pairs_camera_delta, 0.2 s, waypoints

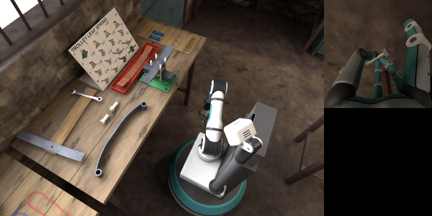R 382 83 1985, 0 54 84, -77 -54 35, 8, tips 0 -13 146, 89 -29 145, 7 9 147, -6 9 146, -90 -29 145. Base. Camera 1923, 0 -53 -85

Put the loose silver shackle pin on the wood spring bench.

position x=+0 y=-12 z=-19 grip=-8 thumb thumb_x=+0 thumb_y=+12 thumb_z=-7 index index_x=+0 index_y=+0 index_z=+0 middle middle_x=-6 middle_y=-11 middle_z=-7 ring ring_x=+6 ring_y=-9 ring_z=-6 little little_x=+0 little_y=+0 little_z=+0 | base forward=+0 left=+0 turn_left=+0.0
